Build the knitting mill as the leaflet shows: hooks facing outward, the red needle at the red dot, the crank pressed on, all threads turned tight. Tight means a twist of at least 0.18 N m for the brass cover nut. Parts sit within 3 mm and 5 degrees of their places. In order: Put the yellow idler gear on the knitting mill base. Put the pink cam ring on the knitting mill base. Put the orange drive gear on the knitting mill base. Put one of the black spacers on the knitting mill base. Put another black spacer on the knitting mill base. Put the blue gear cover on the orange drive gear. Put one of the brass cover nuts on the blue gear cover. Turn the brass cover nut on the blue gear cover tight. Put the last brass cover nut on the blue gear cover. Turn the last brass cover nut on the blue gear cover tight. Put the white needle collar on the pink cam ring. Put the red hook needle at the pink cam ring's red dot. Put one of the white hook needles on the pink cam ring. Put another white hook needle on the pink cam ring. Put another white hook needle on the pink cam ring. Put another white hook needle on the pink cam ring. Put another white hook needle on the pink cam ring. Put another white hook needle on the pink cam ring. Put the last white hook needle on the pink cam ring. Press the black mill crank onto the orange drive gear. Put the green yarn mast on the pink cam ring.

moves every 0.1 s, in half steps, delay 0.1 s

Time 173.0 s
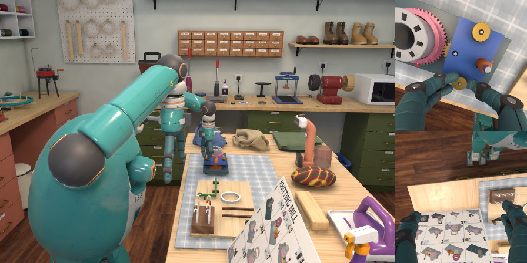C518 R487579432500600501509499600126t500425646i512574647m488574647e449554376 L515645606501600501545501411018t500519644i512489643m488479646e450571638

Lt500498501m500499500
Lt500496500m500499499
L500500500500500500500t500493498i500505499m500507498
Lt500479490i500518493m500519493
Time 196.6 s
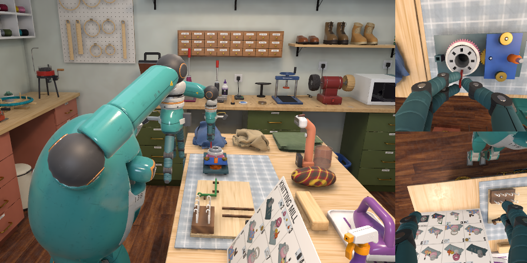C518 R487579432500600501509499600126t500425646i512574647m488574647e449554376 L519628628501600510489510401002t500510645i512491646m488491646e445564637

L496460439t500502500i500498500m500498500
L495482410499498501500
L493500393t500502500
L493506391
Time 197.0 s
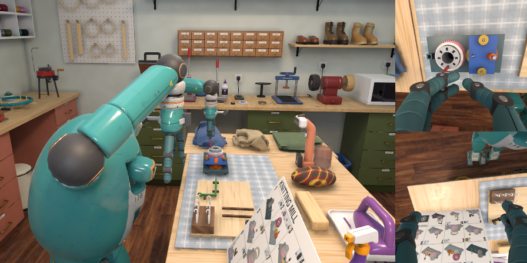C518 R487579432500600501509499600126t500425646i512574647m488574647e449554376 L518622612501600509490509401006t500511645i512489646m488489646e450566637

L495508389499500501500e554514489
L493508391e563514484
L495506389497498500500
L495508392496498501500
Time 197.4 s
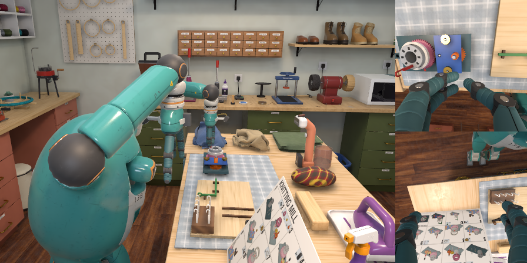C518 R487579432500600501509499600126t500425646i512574647m488574647e449554376 L517623587501600508490508401007t500512645i512488646m488489646e464570633

L495508392
L496506391497500500500
L495506389
L495506392497498500500e580512436
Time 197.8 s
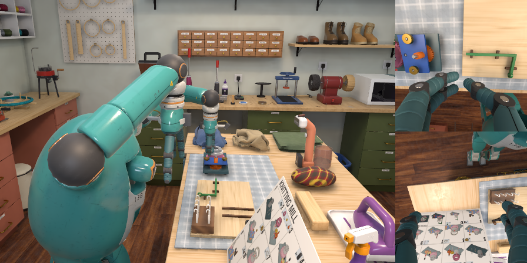C518 R487579432500600501509499600126t500425646i512574647m488574647e449554376 L516625562500600506491506401007t500512645i512488646m488489646e483575623

L495506392e576506426
L495506389497498500500
L496506391
L496510391496500501500
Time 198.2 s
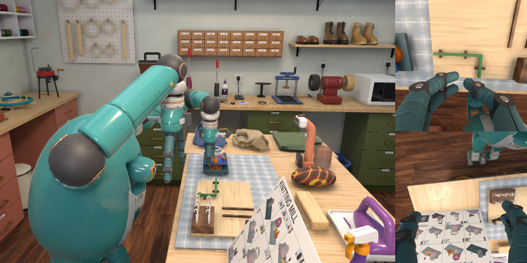C518 R487579432500600501509499600126t500425646i512574647m488574647e449554376 L515626538501600505492505400007t500512645i512488646m488489646e500577605

L496506391
L495506389497500500500
L493506391497498500500
L495506389
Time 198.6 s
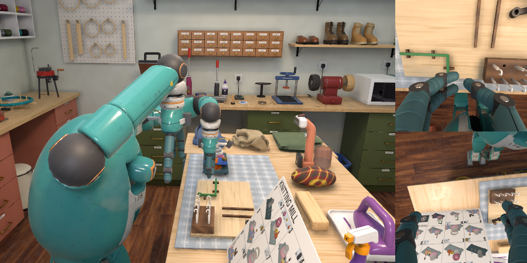C518 R487579432500600501509499600126t500425646i512574647m488574647e449554376 L514628513500600503492503400007t500512645i512488646m488489646e510579582

L495506389496500498500
L493508391
L495508395497500500500
L496510402496498501500
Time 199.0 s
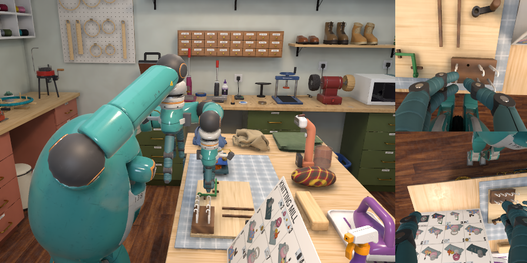C518 R487579432500600501509499600126t500425646i512574647m488574647e449554376 L512629489500600502493502400007t500512645i512488646m488489646e513579559

L497514425
L498522462
L501520489
hold
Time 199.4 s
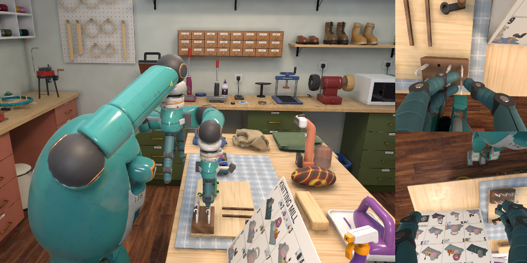C518 R487579432500600501509499600126t500425646i512574647m488574647e449554376 L512633475499600501494501400007t500512645i512488646m488489646e512581550

hold
hold
hold
L500514500500502500500
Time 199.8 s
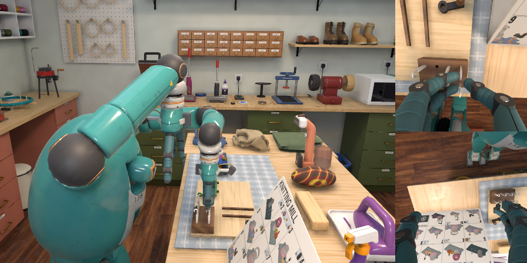C518 R487579432500600501509499600126t500425646i512574647m488574647e449554376 L512634475500600500494500400007t500512645i512488646m488489646e512581550

L500526500500504500500
L500530500500504500500
L500528500
L500518500
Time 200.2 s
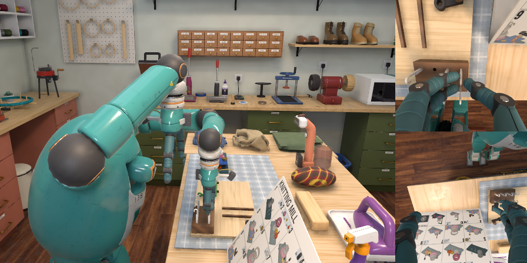C518 R487579432500600501509499600126t500425646i512574647m488574647e449554376 L512640475500600500491500400007t500512645i512488646m488489646e512585550

hold
hold
Lt500496500i500504500m500504500
Lt500495500i500505500
Lt500495500m500505500
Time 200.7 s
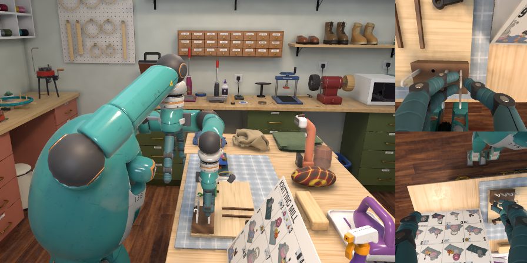C518 R487579432500600501509499600126t500425646i512574647m488574647e449554376 L512640475500600500491500400004t500511645i512490647m488490646e512585550

Lt500495500i500505500m500505500
Lt500498499i500501499m500501499
Li500501499
hold
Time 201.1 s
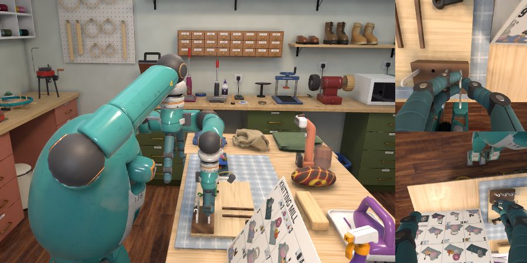C518 R487579432500600501509499600126t500425646i512574647m488574647e449554376 L512640476500600500491500400000t500508646i512492647m488492647e512585550

hold
hold
L500486500
L500472500
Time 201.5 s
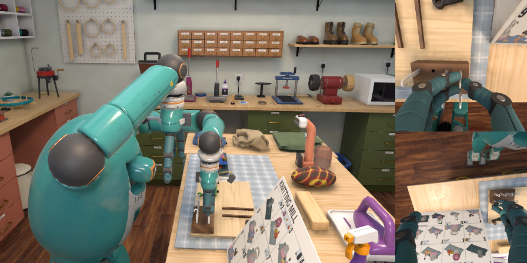C518 R487579432500600501509499600126t500425646i512574647m488574647e449554376 L512640476500600500491500400000t500508645i512492646m488491646e512585550

L500452500
L500434500
L500416503
L499408514500502500500
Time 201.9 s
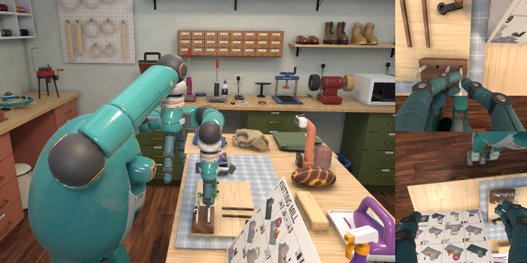C518 R487579432500600501509499600126t500425646i512574647m488574647e449554376 L512628476500600500491500400000t500508645i512492646m488491646e511577550

L502420544500508500500e493438541
L504438577500512500500e493440573
L505456595501514501500e494464589
L506470602501516501500e491482594
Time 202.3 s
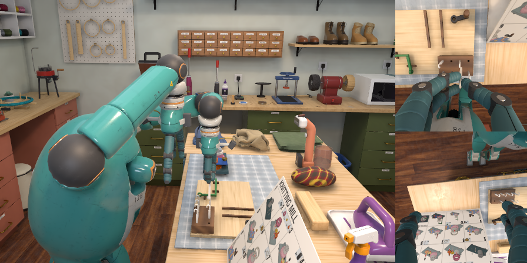C518 R487579432500600501509499600126t500425646i512574647m488574647e449554376 L513612487500600500485500401000t500508645i512492646m488492646e510566564

L507478604501516501500e480476598
L505480605503514500500e473478599
L505484605503514500500e472494598
L505488605501516501500e469506595
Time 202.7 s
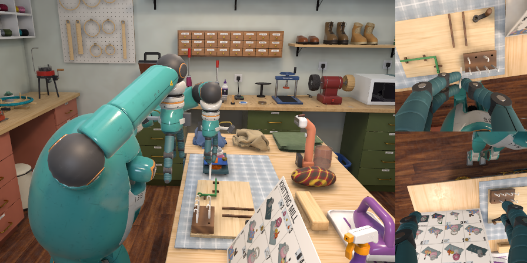C518 R487579432500600501509499600126t500425646i512574647m488574647e449554376 L514607511500600501474501403000t500508645i512492646m488492646e505562586

L507490607501516501500e464508591
L507490604501516501500e457506587
L507490604501516501500
L505488605503516500500
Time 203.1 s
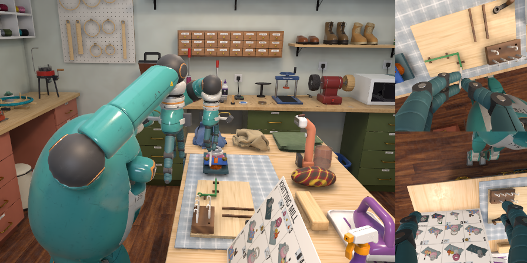C518 R487579432500600501509499600126t500425646i512574647m488574647e449554376 L515604534499600501462500407000t500508645i512492646m488492646e495564606

L505490605503516500500
L507490604501516501500
L508490605501516501500
L507488607500516500500
